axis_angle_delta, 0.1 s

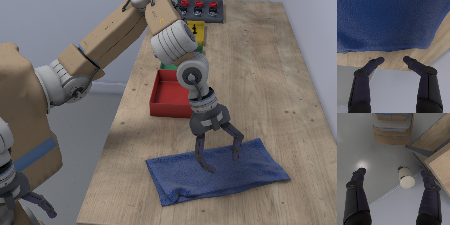R 283 22 967, 0 0 -100, 0 100 0, 126, tips 0 -74 146, 0 74 147. L 411 469 985, 35 13 -93, 26 94 23, 43, tips 0 30 146, 0 -30 147. Camera 851 -51 1603, -63 51 -58, 63 78 0

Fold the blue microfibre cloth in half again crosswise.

right position: 0.0 0.0 0.0; rotation: 0.64 -0.76 0.05 0.1
left position: -1.9 -4.7 -0.3; rotation: -0.89 0.23 0.38 7.8; gripper: 4.2; thumb: 0.0 -0.1 0.0; index: 0.0 0.1 0.0
